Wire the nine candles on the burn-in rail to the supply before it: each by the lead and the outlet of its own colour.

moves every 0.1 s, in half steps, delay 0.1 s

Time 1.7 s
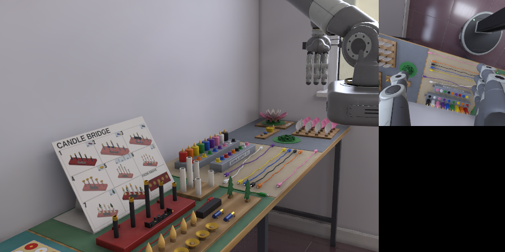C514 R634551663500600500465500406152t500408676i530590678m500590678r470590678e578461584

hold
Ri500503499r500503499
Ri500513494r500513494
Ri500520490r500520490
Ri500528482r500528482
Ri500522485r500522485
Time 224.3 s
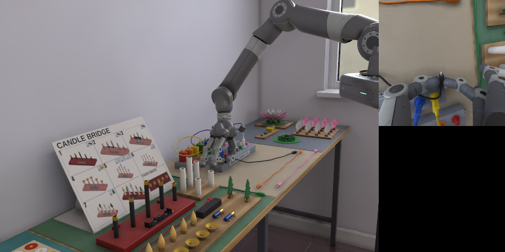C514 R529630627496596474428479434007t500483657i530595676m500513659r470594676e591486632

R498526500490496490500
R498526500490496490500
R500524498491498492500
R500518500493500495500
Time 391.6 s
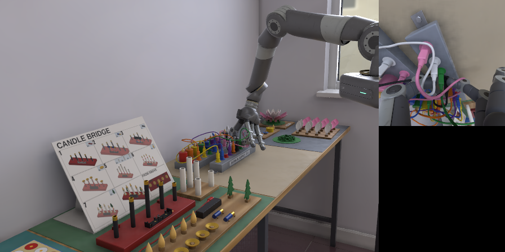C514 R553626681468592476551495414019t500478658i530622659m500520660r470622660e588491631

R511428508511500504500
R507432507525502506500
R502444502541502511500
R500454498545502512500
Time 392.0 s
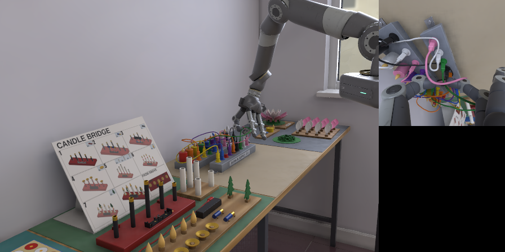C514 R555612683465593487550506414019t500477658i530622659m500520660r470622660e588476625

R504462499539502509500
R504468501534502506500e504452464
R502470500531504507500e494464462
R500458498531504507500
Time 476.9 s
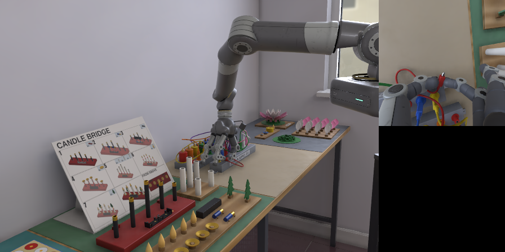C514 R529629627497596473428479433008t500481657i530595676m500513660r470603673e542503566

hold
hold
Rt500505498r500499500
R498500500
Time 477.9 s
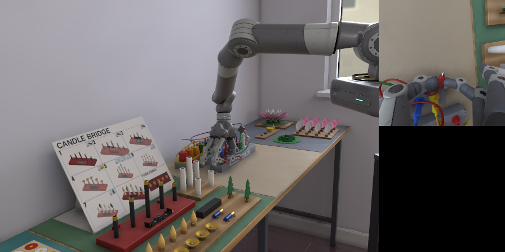C514 R528631627497596473428479434008t500481657i530594676m500513660r470598675e542505567

R500518500490498490500
R500522500488496490500
R502524498488496488500
R500524498486496487500
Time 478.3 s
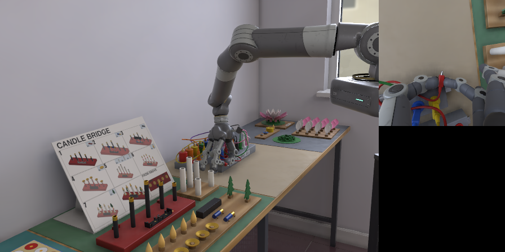C514 R529634627504594467428479434007t500482657i530594676m500513660r470598676e544511572

R500520500488496490500
R500514502491498492500
R498512500
hold
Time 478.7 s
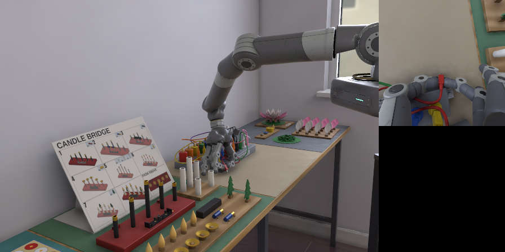C514 R529637626512591460428480433007t500482657i530594676m500513660r470598676e547517578

hold
hold
hold
Rt500506498i500503499m500489495r500500499
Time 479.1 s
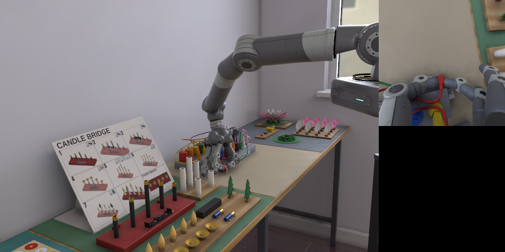C514 R529638626512591460428481434007t500482657i530594676m500513660r470598676e547518578

R498504500t500512494i500506497m500480488r500503498
R501488496496498497500t500519489i500505498m500471479r500502498
R503468492501498496500t500520488i500501500m500470478r500500499
R504438490514498488500i500498501m500470478r500497501
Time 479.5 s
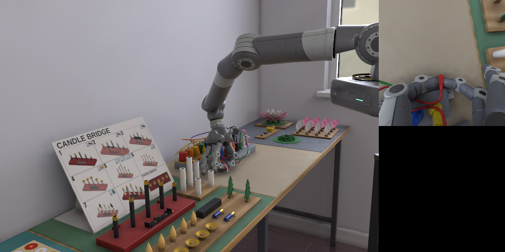C514 R530636626513591461428482433005t500483657i530599674m500512659r470599674e546517577

R506412489532500481500i500496502r500497502
R502402490550500478500e461422358
R499400496561498478500i500498501r500498501e473426347
R491398505555500487500e489440364
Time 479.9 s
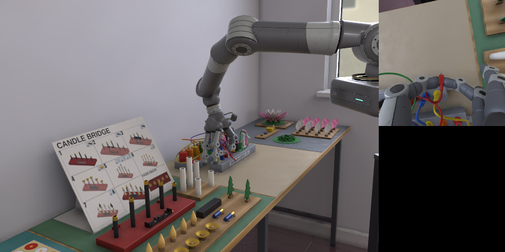C514 R531618625525596488427511433005t500484657i530596676m500512659r470596676e539503556

R480396513542504501500e501446401
R459400524527514519500
R437414534516524535500
R415452544511528542500
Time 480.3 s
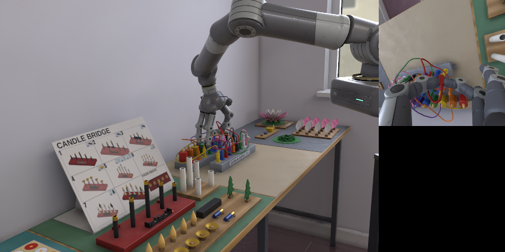C514 R524596629518597513420523444005t500484657i530595676m500512659r470595676e539489535

R399492548513528543500
R397528545516528539500
R408552541516528535500
R441580526512518522500
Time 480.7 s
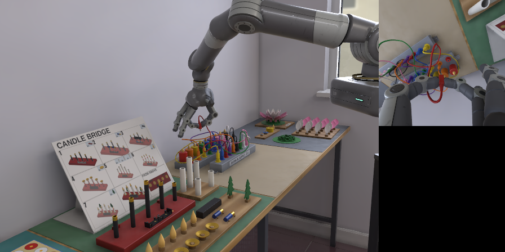C514 R502596640492597522406501465005t500484657i530595676m500512659r470595676e540486540

R474602512
R491602503501498504500
R498586500
R502562498
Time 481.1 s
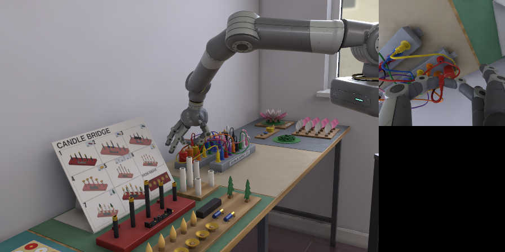C514 R496616643487596525405495470005t500484657i530595676m500512659r470595676e537500544

R500540498
R500520498
hold
R502500500
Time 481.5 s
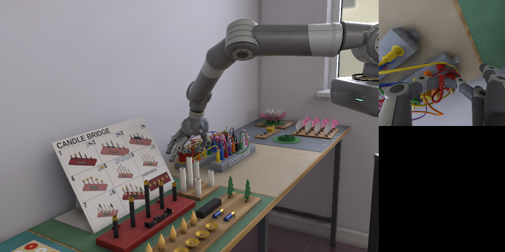C514 R496623642486596526405495469005t500484657i530595676m500512659r470595676e537506546

hold
hold
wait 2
R500506498504502501500
R503512496508502501500
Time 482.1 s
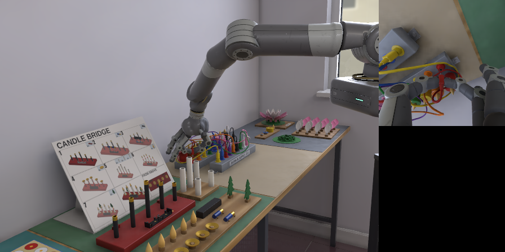C514 R496623642486596526405495469005t500484657i530595676m500512659r470595676e537506546

R503512496
R502510498
R500508502502500500500
R497504504
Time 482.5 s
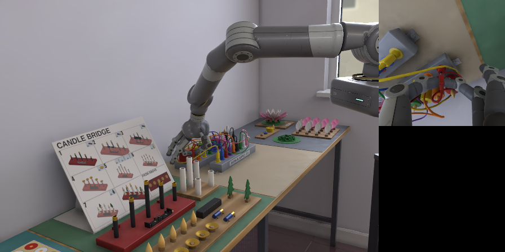C514 R496626642486595529405495470005t500484657i530595676m500512659r470595676e537508544

R495500505
R494500509
R494502511
R492502509
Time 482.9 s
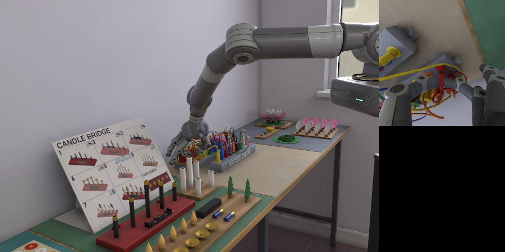C514 R495626643486594530405495470005t500484657i530595676m500512659r470595676e537509545

R495502505
R497502506
R500500502
R502498498
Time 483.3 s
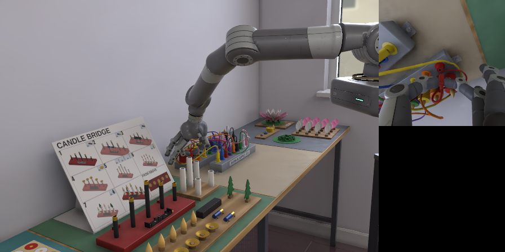C514 R494627645486594530405495470005t500484657i530595676m500512659r470595676e537510546

R503496494
R506494491
R508494491
R506494491
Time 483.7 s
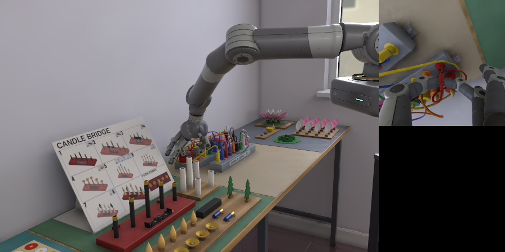C514 R495626644486594530405495470005t500484657i530595676m500512659r470595676e537509545

R503494492
R503496494
hold
hold
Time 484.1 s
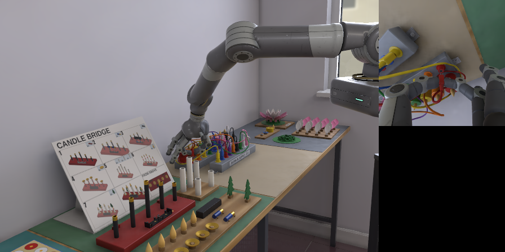C514 R496625642486594530405495470005t500484657i530595676m500512659r470595676e537508544

hold
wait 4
R500504498502500500500
R500508498
R500510500
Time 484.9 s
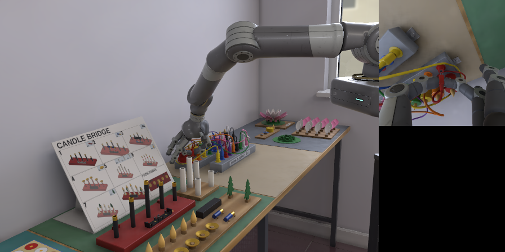C514 R496625642486594530405495470005t500484657i530595676m500512659r470595676e537508543

R500508502
R500510500
R500512498
R500512500
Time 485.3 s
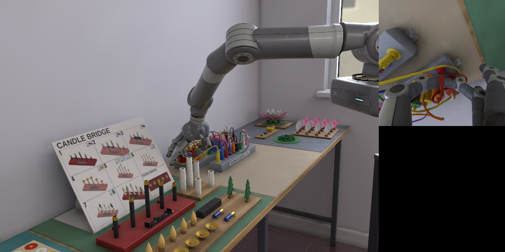C514 R496627642486594531405495470005t500484657i530595676m500512659r470595676e536509543

R500516500
R500518498
R500520498
R500524498
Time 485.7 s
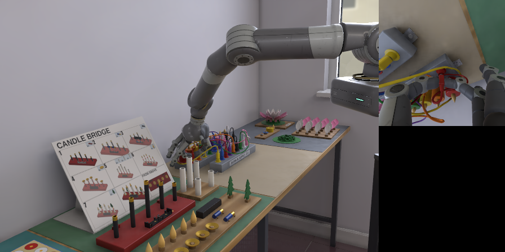C514 R496628642486594531405495470005t500484657i530595676m500512659r470595676e536510544

R500526498
R500522498
hold
hold
